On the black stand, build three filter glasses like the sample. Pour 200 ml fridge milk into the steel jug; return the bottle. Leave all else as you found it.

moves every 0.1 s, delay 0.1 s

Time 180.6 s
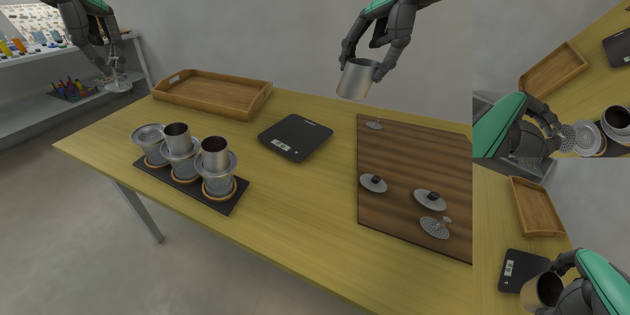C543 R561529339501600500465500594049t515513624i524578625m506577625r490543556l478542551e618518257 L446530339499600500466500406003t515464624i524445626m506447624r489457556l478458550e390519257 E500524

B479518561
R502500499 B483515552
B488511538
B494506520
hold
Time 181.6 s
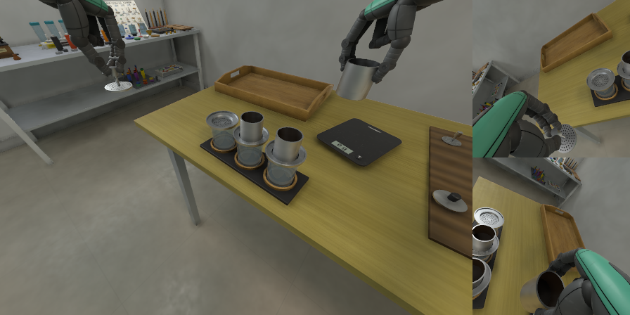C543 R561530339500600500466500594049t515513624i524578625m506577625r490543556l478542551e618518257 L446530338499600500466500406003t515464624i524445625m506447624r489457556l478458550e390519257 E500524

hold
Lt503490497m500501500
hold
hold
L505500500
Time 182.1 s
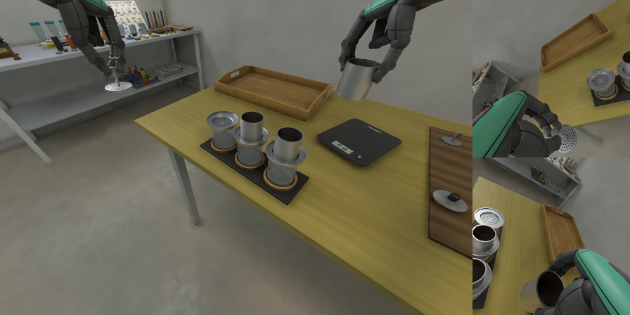C543 R561530339500600500466500594049t515513624i524578625m506577625r490543556l478542551e618518257 L446530338499600500466500406003t515464624i524445626m506447625r489457556l478458550e390519257 E500524

L512502501500501500500
L524505502500502500500
L535507503500502499500
L542508503500503499500
L546508504501503499500e519495519
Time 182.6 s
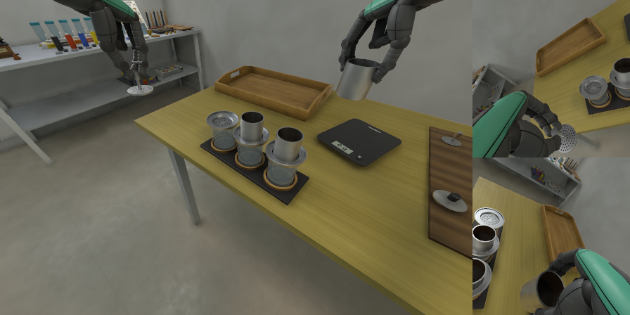C543 R561530339500600500466500594049t515513624i524578625m506577625r490543556l478542551e618518257 L460533340500600500463500407003t515464624i524445626m506447625r489457556l478458550e395519263 E500524

L548509504501503499500e521494519
L549509504501504499500
L548510504501504499500
L548510504500503499500
L548509504500503499500
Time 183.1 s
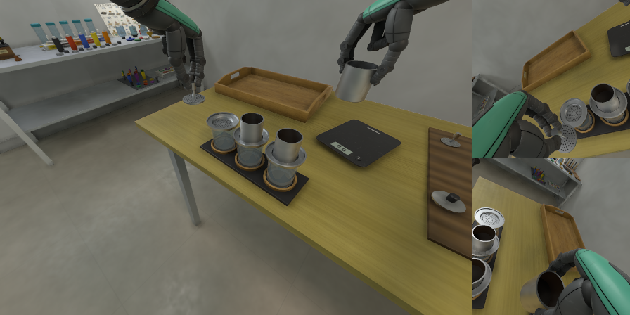C543 R561530340501600500466500594049t515513624i524578625m506577625r490543556l478542551e618518257 L486538343501600501457501410003t515464624i524445626m506447625r489457556l478458550e408518275 E500524

L548509504501504499500e530496517
L546509504501503499500
L544508503501503499500
L536506503501503499500
L526505502
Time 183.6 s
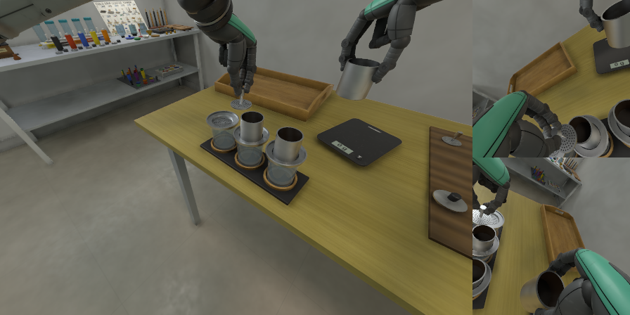C543 R561530339500600500466500594049t515513624i524578625m506577625r490543556l478542551e617518257 L508542344502600501452502412003t515464624i524445626m506447625r489457556l478458550e421516281 E500524

L514503501
L505501500t504490497
hold
L500499499
hold
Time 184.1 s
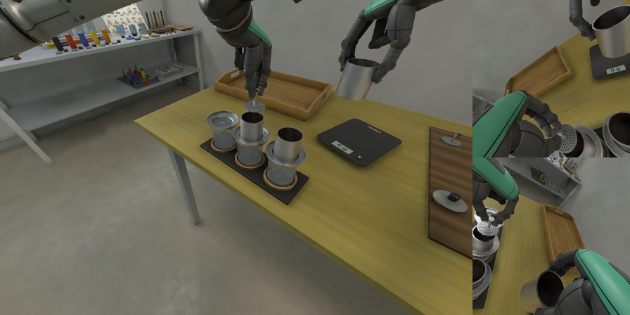C543 R561530339500600500466500594049t515513624i524578625m506577625r490543556l478542551e618518257 L513544345503600502451503413003t515464624i524445626m506447625r489457556l478458550e427517283 E500524

hold
L498505498501500499500
L497510496502500498500
L497512496
L498512497
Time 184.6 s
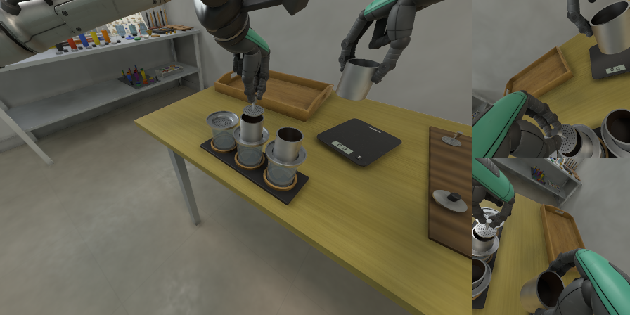C543 R561530339500600500466500594049t515513624i524578625m506577625r490543556l478542551e618518257 L513547344505600503451505413003t515464624i524445626m506447625r489457556l478458550e424519283 E500524

L499512499
L500512500e497502499
L500512500
L500511500501500500500
L500512500
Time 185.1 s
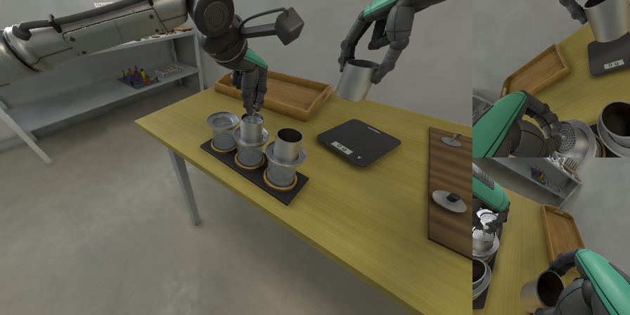C543 R561530339500600500466500594049t515513624i524578625m506577625r490543556l478542551e618518257 L512554344505600504451506413003t515464624i524445626m506447625r489457556l478458550e423522283 E500524

L500510500
L500506499
hold
hold
hold
Lt503492498i498507497
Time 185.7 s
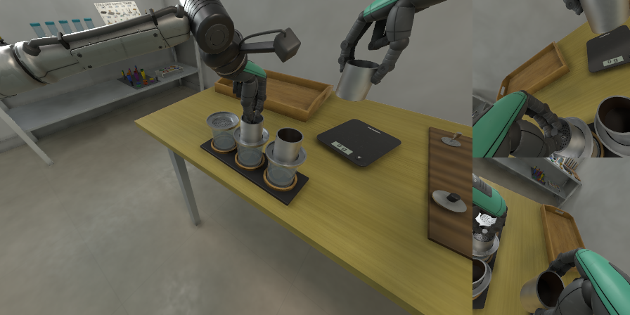C543 R561530339500600500466500594049t515513624i524578625m506577625r490543556l478542551e618518257 L512557344505600504451506413003t515464624i524445626m506447625r489457556l478458550e422523283 E500524

Lt501497499i499502499
L500499501t500501500i500499500m500499500
Lt500501500i500499500m500498500
Lt500502500i500499500m500497500
L500500499t500502500i500498500m500497500
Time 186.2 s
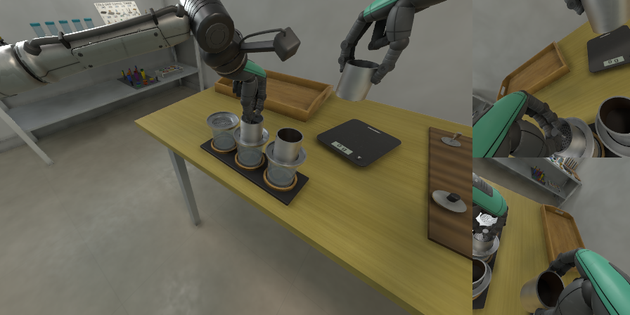C543 R561530339500600500466500594049t515513624i524578625m506577625r490543556l478542551e618518257 L512557344505600504451506413007t515466624i525443626m506445625r489457556l478458550e422523283 E500524

Lt500505500i500494500m500493500r500501501l500501501
Lm500493500r500501502l501503503
Lt500502501i499496500r500502506l500501504
Lt500499501r500501504l500501503
Lr500501507l501500506
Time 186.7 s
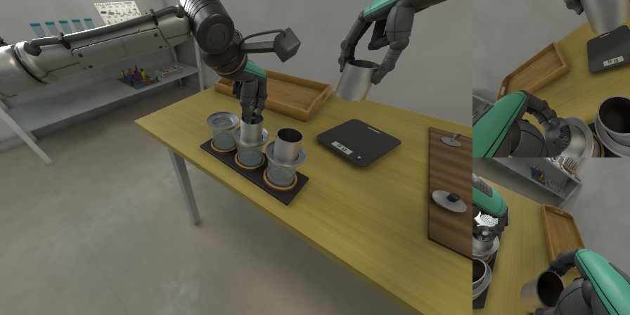C543 R561530339500600500466500594049t515513624i524578625m506577625r490543556l478542551e618518257 L513557344505600504451506413018t515471624i524437626m506438625r490459560l478460554e422523283 E500524

Rt500515498m501493498 L500499500t500499500
Lr500501504
L501498500m501500501r500500502l500500502
L500497500
L500496500
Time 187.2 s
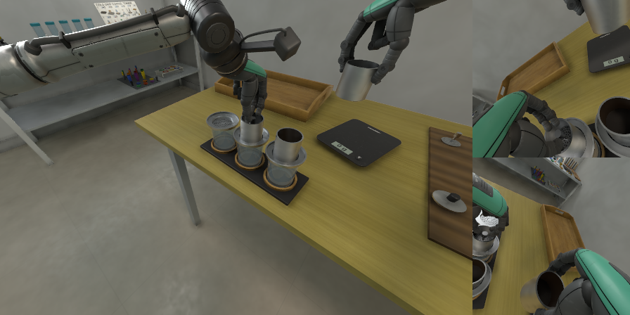C543 R561530339500600500466500594049t515513624i524578625m507577625r490543556l478542551e618518257 L513557344505600504451506413017t515469625i524437626m506437625r490460566l479461559e423523283 E500524

L500495500
L500492499
L500490499
L500488499
L500488499
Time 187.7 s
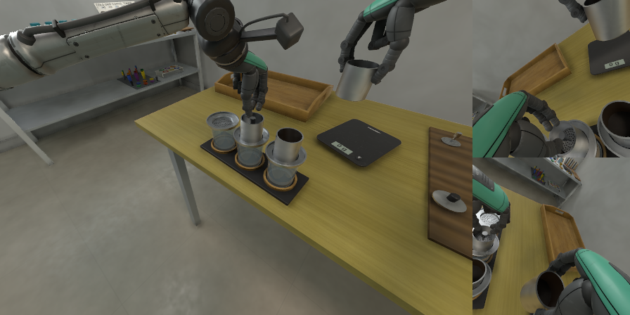C543 R561530339500600500466500594049t515513624i524578625m507577625r490543556l478542551e618518257 L513552344505600504451506413017t515469625i524437626m507437626r490459566l478461560e423521283 E500524

L500489500
L500492500
hold
L500498499
hold
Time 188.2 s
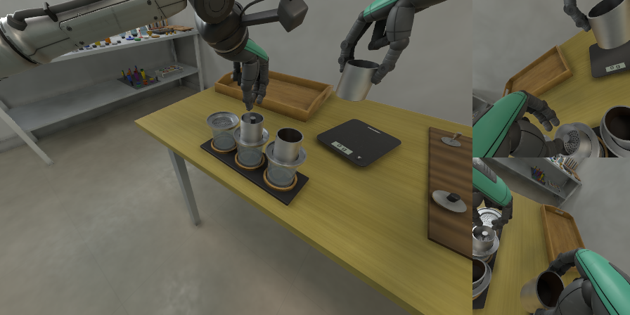C543 R561530339500600500466500594049t515513624i524578625m507577625r490543556l478542551e618518257 L513549344505600504451506413017t515469625i524437626m507437626r490459566l478461560e424520283 E500524

hold
R492501502t502515498i498491499 L500494500t500502500i500498500m500498500
R482502506500499500500 L498488499t500505500i500495500m500495500
R469504511500497500500 L488487499e493493496
R459505514501496500500 L475489499499498500500e483494492
R452506516501496500500 L461489498499497501500
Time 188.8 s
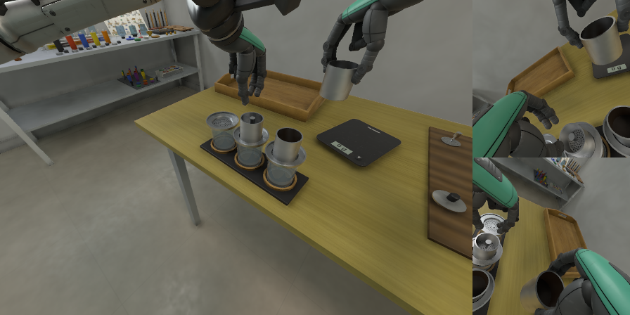C543 R552531343500600500463500593050t516513624i523578625m507576625r490543556l478542551e614517261 L509545344504600504452506413026t515474625i524433626m507433626r490459566l478461560e422518282 E500524

R450506517501496500500 L451488497499497501500
R450506517501497500500e469493524 L448487497499497501500
R450507516501496500500 L447487497499496501500
R451506516501496500500 L447487496498496501500
R451508517501496500500 L447489496498496501500
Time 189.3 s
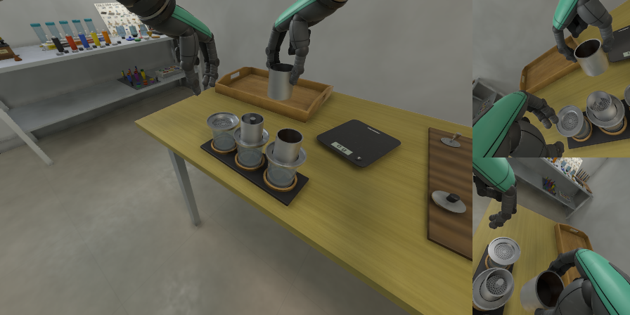C543 R523536353501600501456500590050t516513624i523578625m507576625r490543556l478542551e594515278 L480538342503600502458503409027t515474625i524432626m507432626r490459566l478461560e404519272 E500524

R451507518501496500500 L448488497499497501500e476499479
R451507517501496500500e457497516 L448487497499497502500
R454509515502497500500 L449487497499496502500
R460511514502497500500 L453488497499496501500
R474520509 L463491497
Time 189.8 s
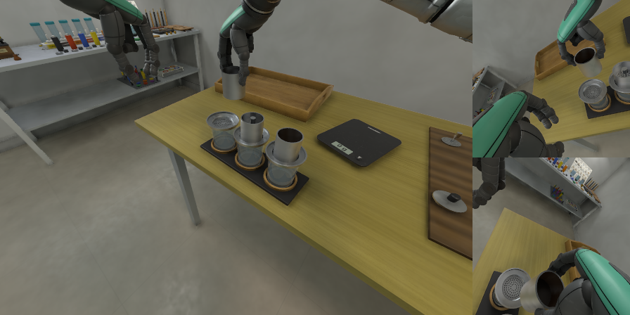C543 R498541361501600502450499586050t516513624i523578625m507576625r490543556l478542551e572515286 L453532341501600501464501407027t515474625i524432626m507432626r490459566l478461560e393519261 E500524

R488527505 L475494498499499501500
R498527502 L489497499499499501500
R501521500 L497498500
R501511500
hold
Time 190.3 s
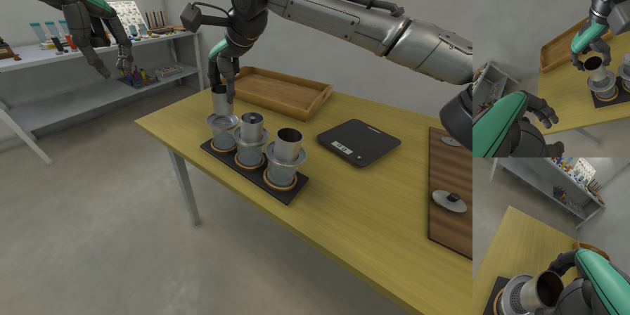C543 R495553363501600502449499586050t516513624i523578625m507576625r490543556l478542551e571520287 L446530340500600500466500406027t515474625i524432626m507432626r490459566l478461560e391519258 E500524

Rt500516498i499492499
hold
R500500499
R499505498500500501500
R498510497499500501500e503502500
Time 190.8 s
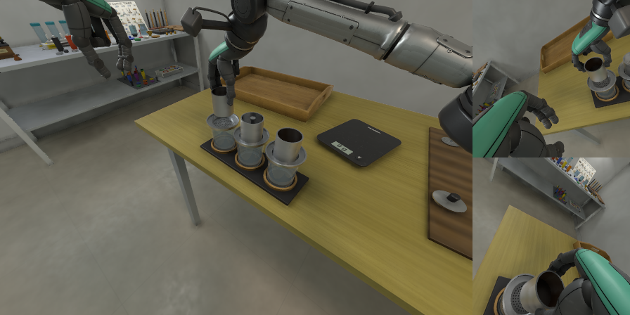C543 R494554362500600502449498586049t515513624i523578625m507576625r490543556l478542551e571521287 L446530340500600500466500406027t515474625i524432626m507432626r490459566l478461560e391519259 E500524

R499511498e502502500
R499509499e502503500
R499508499e502503500
R500509499
R500508500
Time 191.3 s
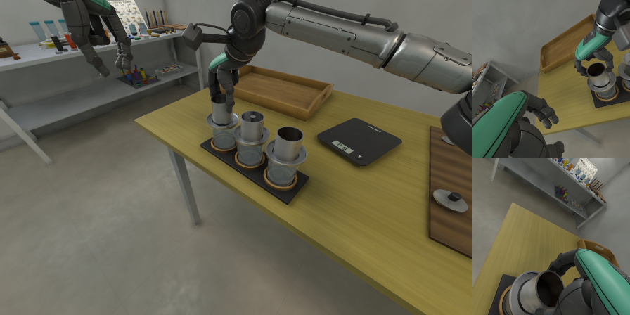C543 R494559361500600501449499586049t515513624i523578625m507576625r490543556l478542551e572521287 L446529340500600500466500406027t515474625i524432626m507432626r490459566l478461560e391519258 E500524

R500508499
R500505499
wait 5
R500501500
hold
hold
Rt500511499i500494500m500495499
Rt500504500i500498500m500498500
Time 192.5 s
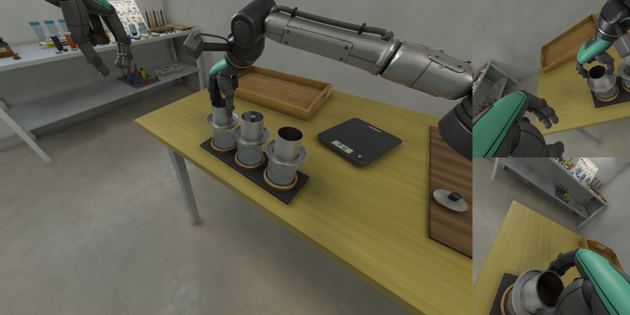C543 R494561362500600501449499586050t515513624i524578626m507577625r490543556l478542551e573523287 L446529340500600500466500406027t515474625i524432626m507432626r490459566l478461560e391519259 E500524

Rt500499500i500501500m500501500
Rt500499500i499501500m500501500
Rt500498500i499502500m500502500
Rt500498500i500502500m500502500
Rt500495500i500506500m500507500r500499501l500499501
Rt500490500i500511500m500512500r500499502
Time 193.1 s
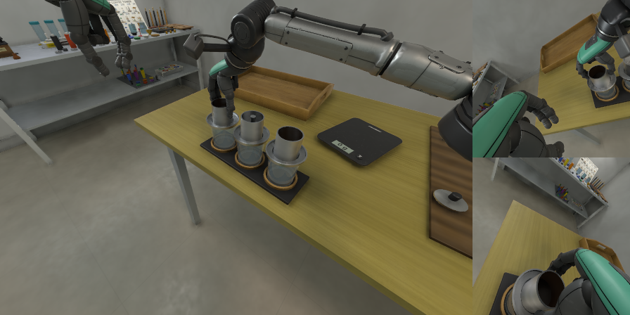C543 R494561361500600501449499586055t515510624i523581626m507579625r490543556l478542551e573523287 L446529340500600500466500406027t515474625i524432626m507432626r490459566l478461560e391519258 E500524

Rt500493500m500511500r500498506l500499504
Rr500499504l501499504
Rr500498507l501499506
Rr500499505
R500498499l500500503
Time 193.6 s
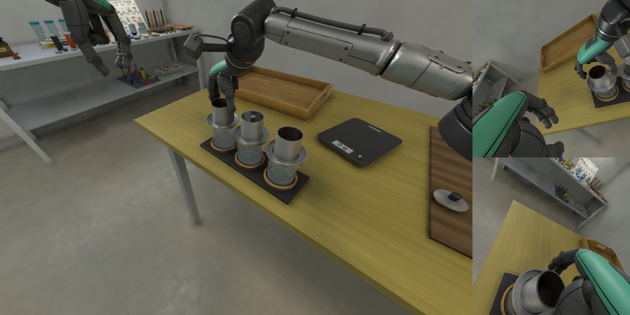C543 R494561361500600501449499586074t515502624i523591626m507591625r490540564l479539557e573523287 L446529340500600500466500406027t515474625i524432626m507432626r490459566l478461560e391519258 E500524

R500493499r500500502l500500502
R500486500
R501477500
R504471498
R519472493500501500500
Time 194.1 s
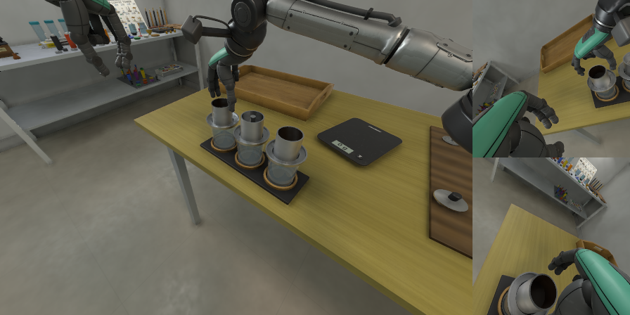C543 R494554361500600501449499586074t515502624i523591626m507591625r490540566l478539559e572521287 L446529340500600500466500406027t515474625i524432626m507432626r490459566l478461560e391519258 E500524

R535476488500503500500e532489489
R547480485500504500500e541490485
R550483483499504500500e541493483
R550485483499504500500
R551486484499504500500
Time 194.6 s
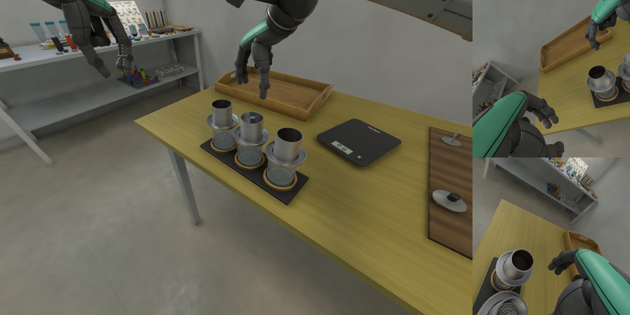C543 R515543355500600502454499589074t515502624i523591626m507591625r490540566l478539559e588516281 L446530340500600500466500406027t515474625i524432626m507432626r490459566l478461560e391519259 E500524

R551486484499503500500
R551485483499503500500
R551485483499504500500e531498474
R551485483499504500500
R549485484499504500500
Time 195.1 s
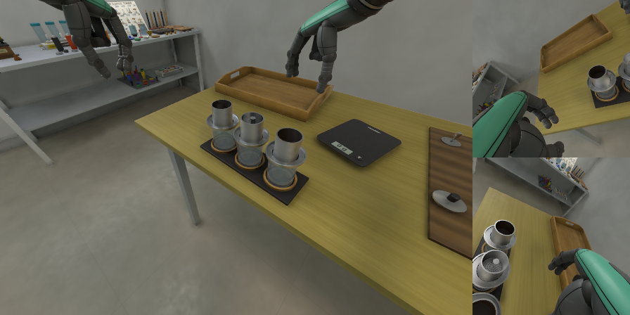C543 R545535346499600501461499592074t515502624i523591626m507591625r490540566l478539559e610517266 L446530341500600500466500406027t515474625i524432626m507432626r490459566l478461560e391520259 E500524

R545487485499503499500
R536489489499503499500
R525493492
R512496496
hold
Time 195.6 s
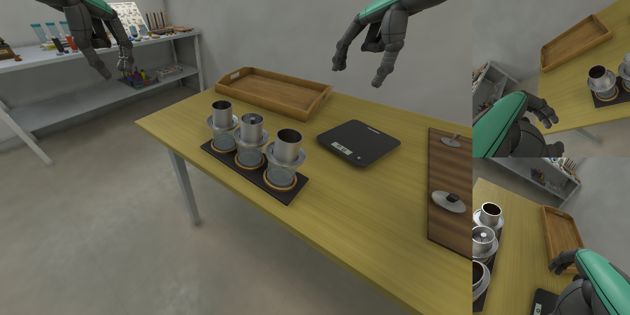C543 R561531341500600500465500594074t515502624i523591626m507591625r490540566l478539559e617519258 L446530341500600500466500406027t515474625i524432626m507432626r490459566l478461560e391520259 E500524

hold
hold
B500499499
B502492489
B504480472
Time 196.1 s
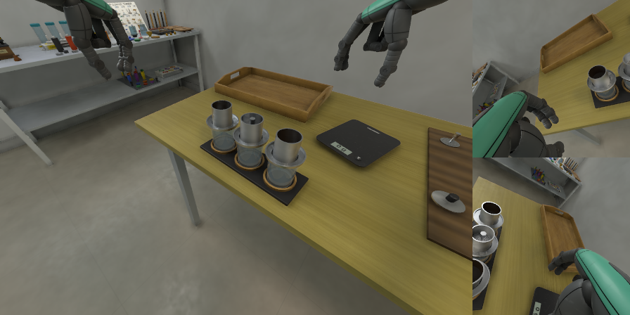C543 R561530341501600500465500594074t515502624i523591626m507591625r490540566l478539559e618519258 L446531341500600500466500406027t515474625i524432626m507432626r490459566l478461560e392520259 E500524

B507467455
B508459444
B508457442
B507462449
B505474464
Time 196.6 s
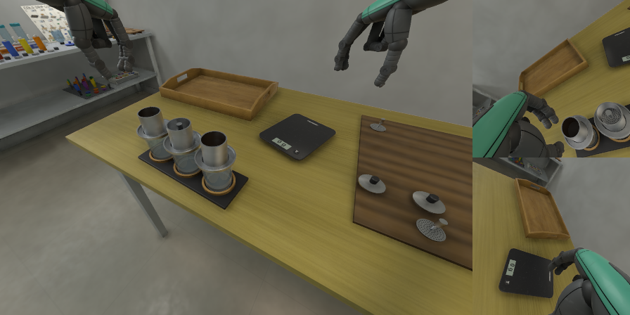C543 R561531341500600500465500594074t515502624i523591626m507591625r490540566l478539559e613519259 L446530340500600499465499406027t515474625i524432626m507432626r490459566l478461560e386519255 E500524

B503488482
R494498498 B503492487
B508484475
B514472457
B517462445
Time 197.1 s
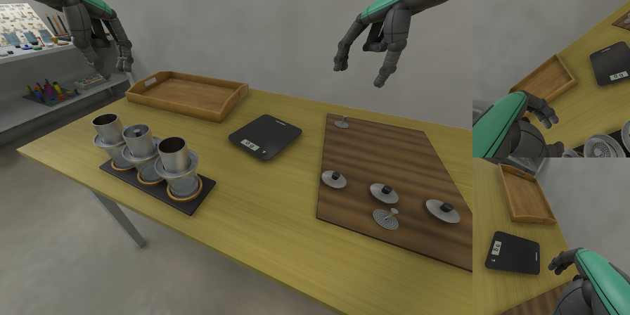C543 R561530341501600500465500594074t515502624i523591626m507591625r490540566l478539559e619519259 L446531341501600500466501406027t515474625i524432626m507432626r490459566l478461560e393520259 E500524

B518459442
R501499499500500501500 B516464448
B512474461
B506487479
B504493487
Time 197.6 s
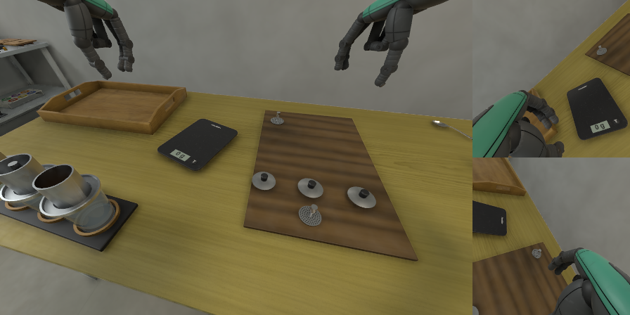C543 R561531341499600500465500594074t515502624i523591626m507591625r490540566l478539559e616519257 L446530340499600499466499406027t515474625i524432626m507432626r490459566l478461560e390519258 E500524

B509489479
B518478462
B525469448
L509501504 B527465442
B525467445
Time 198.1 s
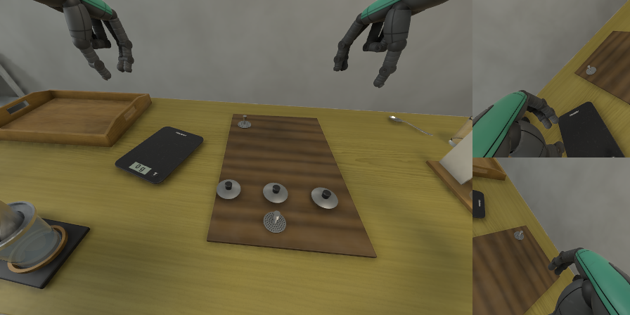C543 R561531341500600500465500594074t515502624i523591626m507591625r490540566l478539559e617519257 L446531340500600499465499406027t515474625i524432626m507432626r490459566l478461560e390519258 E500524

B519474457
B511485474
hold
hold
hold
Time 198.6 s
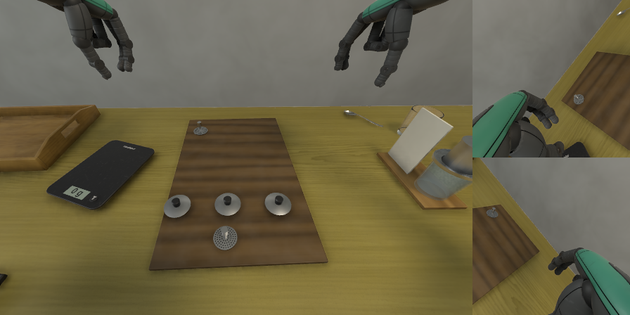C543 R561531341500600500465500594074t515502624i523591626m507591625r490540566l478539559e617519258 L446530340500600500466500406027t515474625i524432626m507432626r490459566l478461560e391520259 E500524

hold
hold
hold
hold
hold
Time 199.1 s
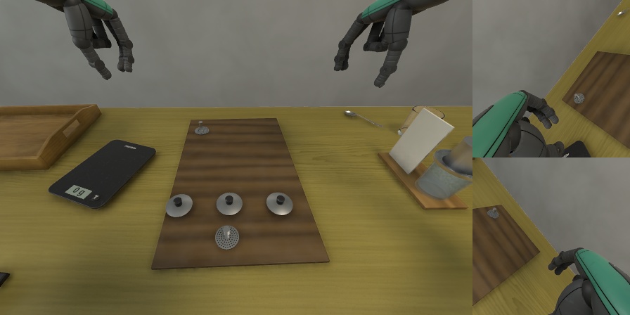C543 R561531341500600500465500594074t515502624i523591626m507591625r490540566l478539559e617519258 L446530340500600500466500406027t515474625i524432626m507432626r490459566l478461560e391520259 E500524

hold
hold
L503505505
L507511510
L511520517
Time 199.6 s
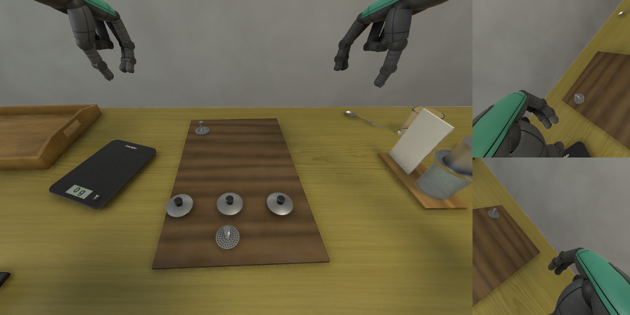C543 R561530341500600500465500594074t515502624i523591626m507591625r490540566l478539559e617519258 L448533343500600500466500406027t515474625i524432626m507432626r490459566l478461560e392520260 E500524

L515527523
L518531528
L520533529500499500500
L519533529
L519533530e519507518
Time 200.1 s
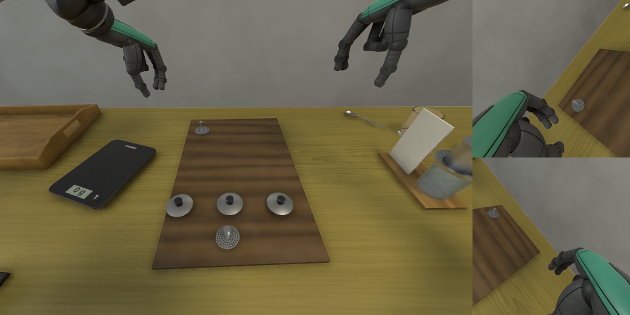C543 R561531341500600500465500594074t515502624i523591626m507591625r490540566l478539559e617519258 L457549357500600499466499406027t515474625i524432626m507432626r490459566l478461560e400525270 E500524

L519533530
L519534530
L520534530501499500500
L519533529
L518531528
